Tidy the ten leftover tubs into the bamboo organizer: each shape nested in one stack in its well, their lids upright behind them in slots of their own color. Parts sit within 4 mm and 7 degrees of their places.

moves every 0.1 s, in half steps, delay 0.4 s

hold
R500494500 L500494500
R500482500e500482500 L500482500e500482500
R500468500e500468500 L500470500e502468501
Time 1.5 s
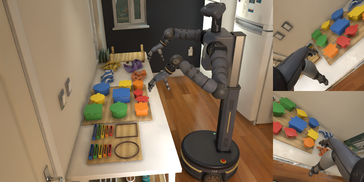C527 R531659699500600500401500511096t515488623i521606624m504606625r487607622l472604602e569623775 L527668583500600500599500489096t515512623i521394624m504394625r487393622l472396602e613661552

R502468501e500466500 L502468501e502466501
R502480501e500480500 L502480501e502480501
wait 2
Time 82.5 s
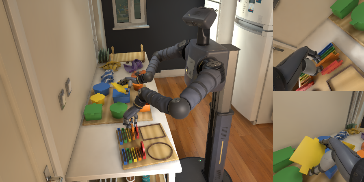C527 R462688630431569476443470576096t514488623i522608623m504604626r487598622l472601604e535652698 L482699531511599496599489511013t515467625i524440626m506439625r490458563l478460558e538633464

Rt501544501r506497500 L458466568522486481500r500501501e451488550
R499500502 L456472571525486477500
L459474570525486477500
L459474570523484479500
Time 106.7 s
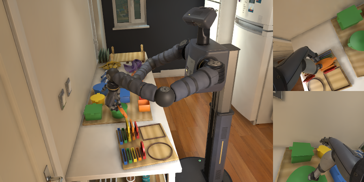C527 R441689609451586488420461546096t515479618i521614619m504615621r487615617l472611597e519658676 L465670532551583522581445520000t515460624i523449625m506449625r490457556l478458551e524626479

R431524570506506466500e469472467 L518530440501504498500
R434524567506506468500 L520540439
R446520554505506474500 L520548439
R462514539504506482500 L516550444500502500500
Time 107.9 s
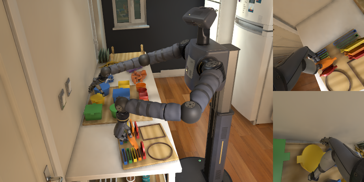C527 R412700640500600500415500553096t515479618i521614619m504615621r487615617l472611597e506646662 L479691491553583519582444514000t515460624i523449625m506449625r490457556l478458551e548634457

hold
hold
R500512500 L500498500499500504500e501492496
R500528500 L498498499500502506500
R503534499 L502504501
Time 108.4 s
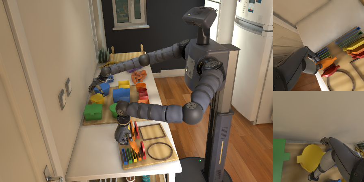C527 R412701640500600500415500553096t515479618i521614619m504615621r487615617l472611597e506646662 L479694489553583519582444514000t515460624i523449625m506449625r490457556l478458551e550635456

R500532500 L508514501
R500530500 L510516502
R502526501 L508514501
L506512500
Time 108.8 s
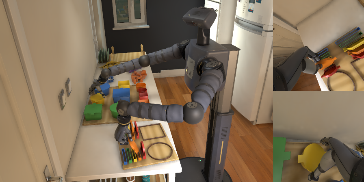C527 R412704639500600500415500553096t515479618i521614619m504615621r487615617l472611597e507647662 L479694489551584518583447514000t515460624i523449625m506449625r490457556l478458551e550634455

R500504500t500504502i500496502m500495502r500495503l500491506 L506510502
Rt500511506i500489506m500488505r500488505l500490506 L504506501
Ri500489506m500488505r500487504
Rt500507503i500497502m500490503r500490502l499497502
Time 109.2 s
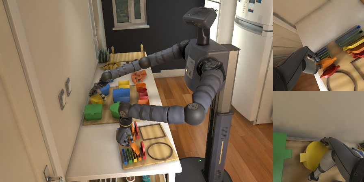C527 R412710639500600500415500553096t515479618i521614619m504615621r487615617l472611597e507650660 L481697489551584518583447514000t515460624i523449625m506449625r490457556l478458551e552635455

Rt501517504i499490503m500501499r500501500l499504498 L502502501
Rt501537505i499481505m500498499
Rt502552502i499472505m500494499
Rt501548502m500491501
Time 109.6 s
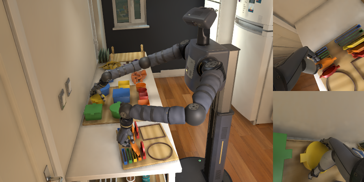C527 R412710639500600500415500553096t515481620i521612622m504605625r487603621l473599605e507650659 L481698489551584519583447514000t515460624i523449625m506449625r490457556l478458551e552636454

Rt501543501i499470506m501486501r500495502
Rt500537501i499472506r501494502
Rt500538500m501483501r501493502
Rt500540500i499471506r501491502
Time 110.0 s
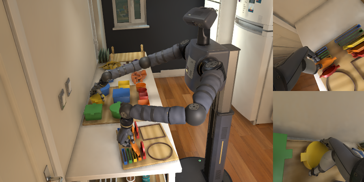C527 R412710639499600500415499553096t516491623i521612621m504609623r487607621l472603603e507650660 L482698489551584519584447514000t515460624i523449625m506449625r490457556l478458551e552636454

hold
hold
R483508517502492501500 L498500499
R469510531502484501500 L496496499
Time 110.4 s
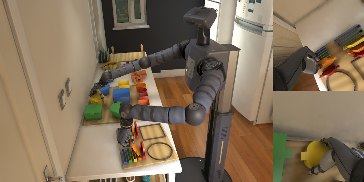C527 R413710639500600500415500553096t516490623i522612621m504609623r487607621l472604603e507650659 L482698489551584519584447514000t515460624i523449625m506449625r490457556l478458551e552636454

R466510534501484503500t497540500m501483502 L494498500498500506500
R468510529501486503500 L493500502497500514500
R474510518500492504500 L501498503494498521500
R482510508501498509500 L507496503493496530500
R490508505501500513500t496540500m501482502 L516494504494496534500
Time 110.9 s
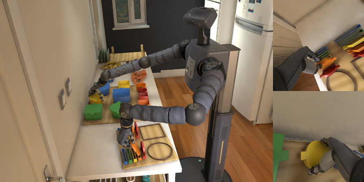C527 R409710642501600500412501548096t518490623i522612621m504609623r487606621l472604603e506649658 L482697489551584519583447514000t515460624i523449625m506449625r490457556l478458551e552636455

R492506505501500520500 L517494506494496534500
R492506505501500522500e518512543 L516496508493498530500
R493506506501500522500 L516496508494500528500
R493502506501500520500t497539501r502492502 L515498506495500526500
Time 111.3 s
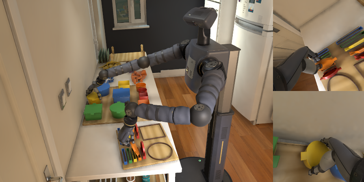C527 R405710645499600499409499542096t517489623i521611621m504609623r487606621l472604603e505647655 L482697489537592516590461517000t515460624i523449625m506449625r490457556l478458551e559635451

R496498505500502517500 L514502503495500524500
R496484505 L511504504497500518500
R499468504500500506500 L507506505500500513500
R499458502 L506508502500502506500
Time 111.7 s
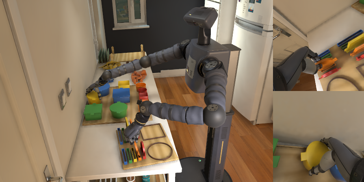C527 R405708645485599499410487542096t515489623i522611621m504608623r487606621l472604603e508650663 L486696490514598511597484520000t515460624i523449625m506449625r490457556l478458551e570633446

R502460501 L506510500
R500474500 L504510500501504498500
Rt499538501i497471506m501481502r501491502 L503510499500504494500
hold
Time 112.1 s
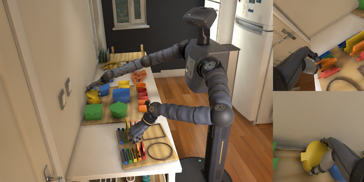C527 R404705646478598499412481543096t515489623i522611621m504609623r488606621l472604603e510650668 L488696490500600509598498520000t515461624i523449625m506449625r490457556l478458551e578632445

Lt505459475i494521489m498519488
R502500501
hold
hold
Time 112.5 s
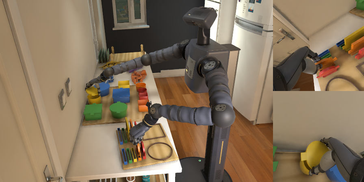C527 R405699646477597499412480543096t515489623i522611621m504609623r488606621l472604603e510648670 L490698490502600509598496517000t515460624i523449625m506449625r490457556l478458551e578632445

hold
Rt499537501 Li494520490
hold
hold
